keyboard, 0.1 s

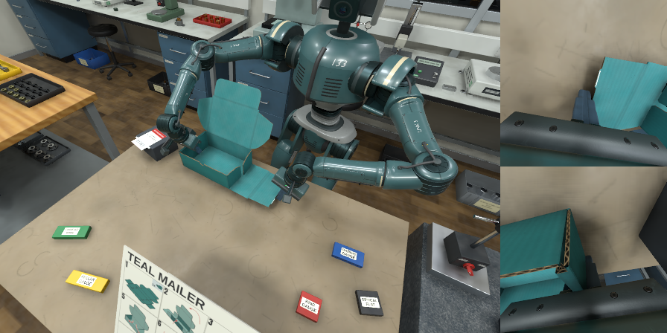R -203 694 727, 30 90 33, -83 8 55, 9. L 130 700 499, -20 97 14, -80 -24 55, 0. Base. Camera 719, 2 74 68, 100 -3 0

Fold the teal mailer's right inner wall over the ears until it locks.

R> x9 L> a5 r14 w3 i1
